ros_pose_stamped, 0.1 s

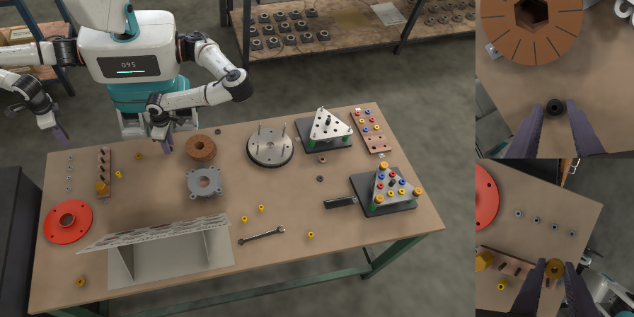R 327 -255 166, 0 0 -100, -94 -34 0, 29. L 288 94 22, 0 0 -100, 98 -21 0, 36. Base. Camera 1089 319 1157, -54 4 -84, 7 100 0
right_pose: {position: {x: 0.3270, y: -0.2551, z: 0.1661}, orientation: {x: 0.818, y: -0.576, z: -0.001, w: 0.000}}
right_gripper: {position: 0.0286}
left_pose: {position: {x: 0.2877, y: 0.0936, z: 0.0223}, orientation: {x: -0.777, y: -0.629, z: 0.000, w: 0.001}}
left_gripper: {position: 0.0364}
base: {forward: 0.0000, left: 0.0000, turn_left: 0.000}

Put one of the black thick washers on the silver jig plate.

right_pose: {position: {x: 0.3269, y: -0.2551, z: 0.1663}, orientation: {x: 0.818, y: -0.576, z: -0.001, w: 0.000}}
right_gripper: {position: 0.0004}
left_pose: {position: {x: 0.2877, y: 0.0933, z: 0.0150}, orientation: {x: -0.777, y: -0.630, z: 0.000, w: 0.000}}
